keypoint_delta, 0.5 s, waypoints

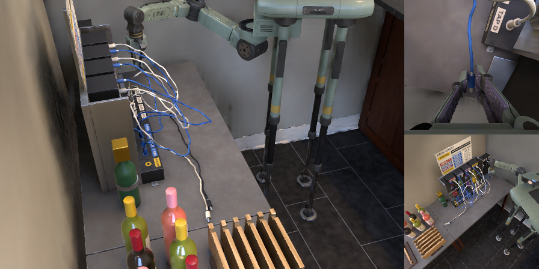R -330 1001 1811, -4 100 4, -87 -2 -50, 14. Base. Camera 1924, -2 62 78, 100 3 0

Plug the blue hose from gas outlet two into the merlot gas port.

R609378509473499494506499498 B500500500
